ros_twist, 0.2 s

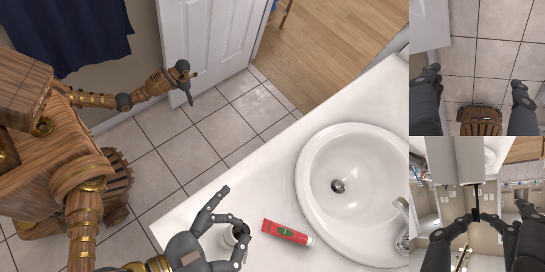R 333 -650 1142, 97 -16 -20, 17 99 0, 12, tips 0 -16 144, 23 78 145, 0 13 146, -23 78 145. L 679 81 455, 0 0 -100, 0 -100 0, 126, tips 0 76 145, 23 -74 147, 0 -74 147, -23 -74 147. Camera 232 -632 1654, 29 33 -90, 81 -59 5

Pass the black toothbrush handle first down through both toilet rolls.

right_twist: {linear: {x: 0.012, y: 0.002, z: -0.091}, angular: {x: 0.00, y: 0.00, z: 0.00}}
right_gripper: {position: 0.000}
right_thumb: {thumb_x: 0.000, thumb_y: 0.000, thumb_z: 0.000}
right_index: {index_x: 0.000, index_y: 0.000, index_z: 0.000}
right_middle: {middle_x: 0.000, middle_y: 0.000, middle_z: 0.000}
right_ring: {ring_x: 0.000, ring_y: 0.000, ring_z: 0.000}
left_twist: {linear: {x: 0.001, y: 0.009, z: -0.085}, angular: {x: 0.00, y: 0.00, z: 0.00}}
left_gripper: {position: 0.126}
left_thumb: {thumb_x: 0.000, thumb_y: 0.000, thumb_z: 0.000}
left_index: {index_x: 0.000, index_y: 0.000, index_z: 0.000}
left_middle: {middle_x: 0.000, middle_y: 0.000, middle_z: 0.000}
left_ring: {ring_x: 0.000, ring_y: 0.000, ring_z: 0.000}
